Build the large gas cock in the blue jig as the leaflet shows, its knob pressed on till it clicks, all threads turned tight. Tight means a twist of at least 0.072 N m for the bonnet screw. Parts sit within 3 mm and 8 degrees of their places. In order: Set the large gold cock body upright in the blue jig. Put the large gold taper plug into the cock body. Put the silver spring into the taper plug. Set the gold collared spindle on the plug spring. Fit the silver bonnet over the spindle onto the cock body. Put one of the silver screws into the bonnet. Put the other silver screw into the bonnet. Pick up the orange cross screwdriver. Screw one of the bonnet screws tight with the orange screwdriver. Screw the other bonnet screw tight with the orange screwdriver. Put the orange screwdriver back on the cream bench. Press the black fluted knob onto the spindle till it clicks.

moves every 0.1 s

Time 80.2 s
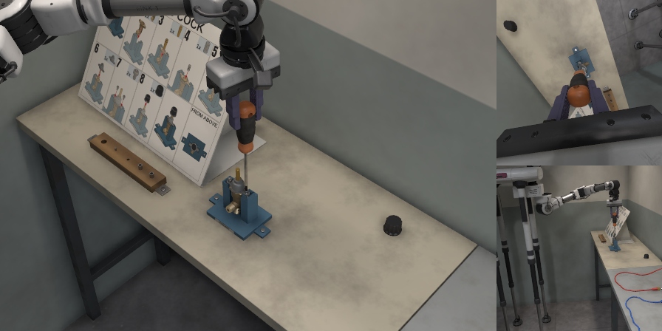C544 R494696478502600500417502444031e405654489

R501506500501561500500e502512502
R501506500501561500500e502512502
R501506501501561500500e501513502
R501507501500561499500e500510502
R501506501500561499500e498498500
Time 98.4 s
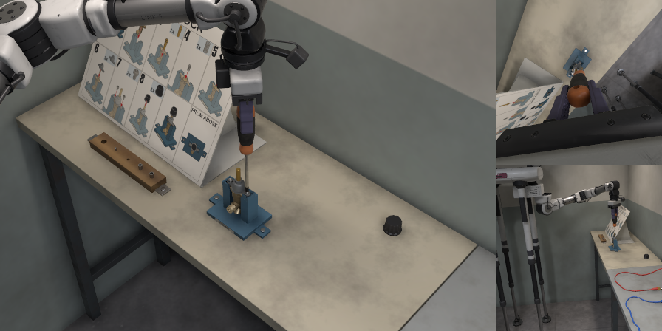C544 R494696478501600502506502400031e407661490

hold
hold
R499500500
R500498500500497500500
R500498501500476500500e498485498
R500498501500454500500e497474496
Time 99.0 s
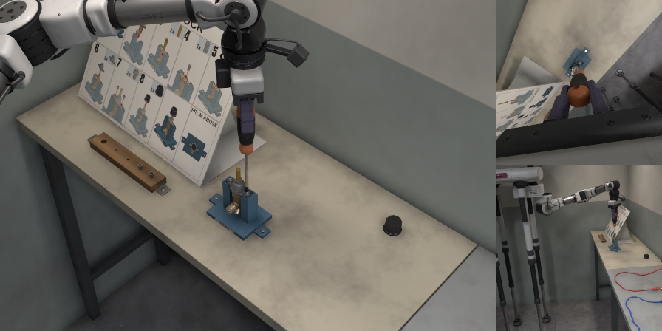C544 R494696478501600501519501402031e407659490

R499499500500442500500e498477496
R500499500500440500500
R500500500499439500500e499491498
R500500500499439500500
R500500500500439500500e499488497
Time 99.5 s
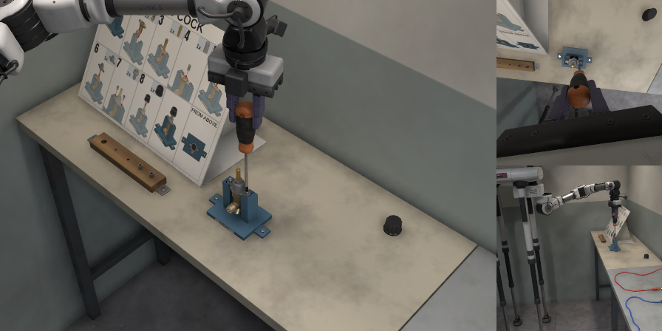C544 R494696478500600501595501470031e405651488

R500500500500440500500
R500499500499440501500
R500499500499439500500
R500500500500439500500e498492498
R500500500500439500500e497486496
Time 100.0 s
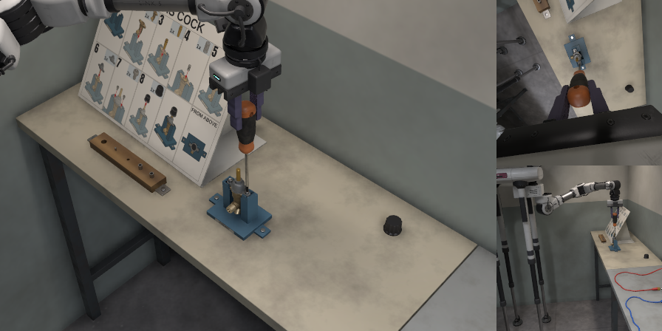C544 R494696478500600500570501571031e405647487

R500500500499439501500
R500500500499439500500
R500500500500440500500e498499500
R500499500500440500500e498504502
R499500500499439500500
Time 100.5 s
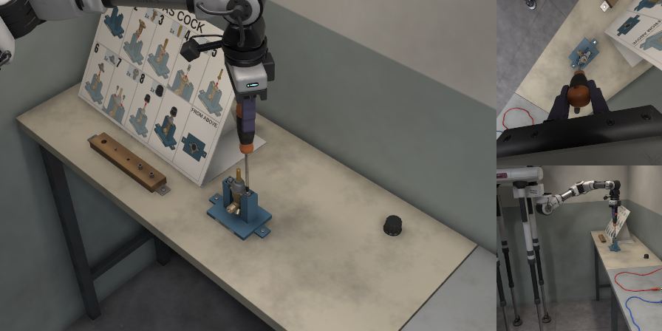C544 R494696478501600499469501595031e404644487

R499500500499439500500e498501501
R500500500500440501500
R500500500500440501500e500498499
R500499500500439500500e499502501
R500500500500443500500
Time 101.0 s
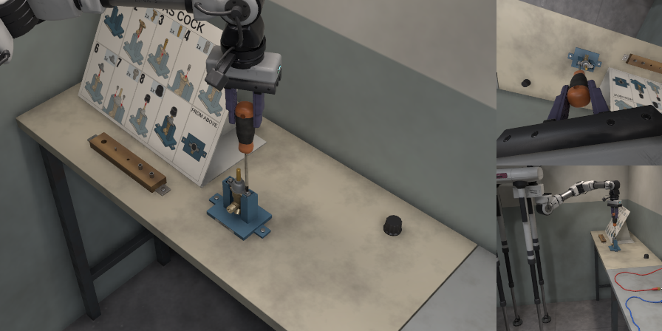C544 R494696478502600500401502515031e403644487

R500502500500464500500
R500504500500490500500
R500504500500522500500
R500503501500546500500e501512504
R500503501500559500500
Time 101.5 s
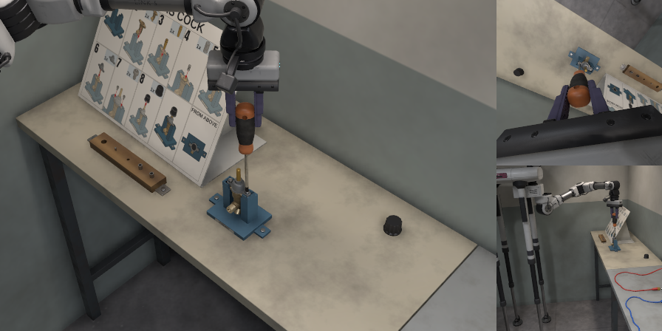C544 R494696478502600499401502515031e403646488

R500503500501561500500e502512503
R500503500501562500500e502505501
R500503500500562500500
R500503501500562500500e503509502
R501503500500562500500
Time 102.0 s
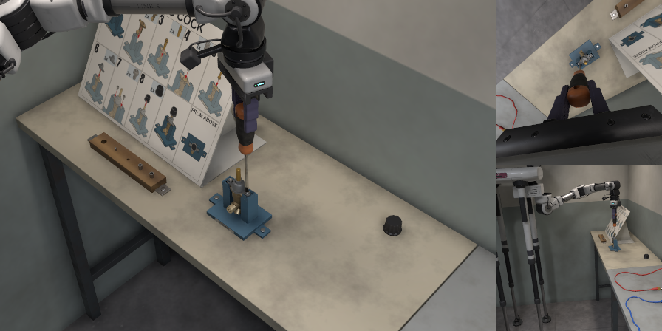C544 R494696478501600499469501595031e405651489

R501503500500562500500e504509501
R501503500500562500500
R500503500500562500500
R500503499500562500500e501511502
R500503500500561500500
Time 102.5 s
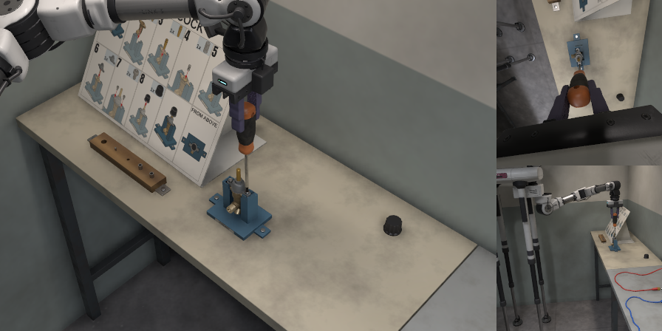C544 R494696478499600500570501571031e407656489

R500503500500561500500e502507501
R500503500500562500500e499498500
R500503499500562500500e498493499
R500503499500562500500
R500503500500562501500e501506501
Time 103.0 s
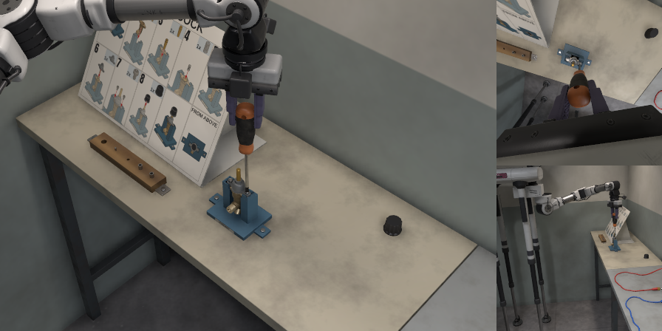C544 R494696478500600501595500470031e406656489

R500503500500562501500
R500503500500562501500e501507501
R500503500500562500500
R499503500500558500500e501506501
R499503500500537500500
